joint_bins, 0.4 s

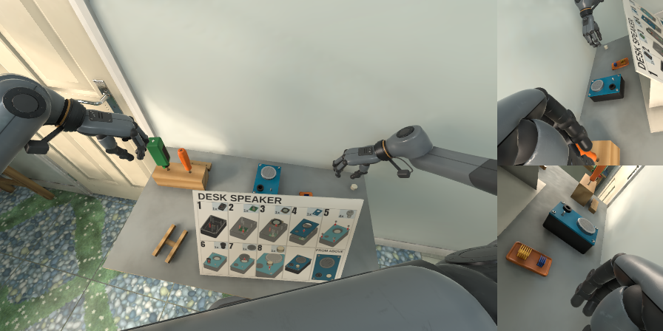R joints 15 80 -52 72 -38 48 77, 462 -439 98, 0 -1 -100, 49 87 0, 31, tips 17 24 123, 26 71 125, 6 71 125, -13 40 66. L joints 25 61 -15 118 92 -79 -32, 507 202 314, -1 0 -100, -25 97 0, 5, tips 17 -36 124, 24 -58 125, 6 -58 124, -13 -40 67. Torso joints 769. Base. Head -11 54. Camera 122 -15 733, 57 -12 -81, -20 -98 0

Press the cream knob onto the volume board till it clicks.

121 111 129 82 144 147 95 83 128 128 128 128 128 128 128 128 128 128 128 128 128 128 128 128 128 128 128 14 128 128 128 128 128 128 128 128 128 128 128 128 128 128 128 128 128 128
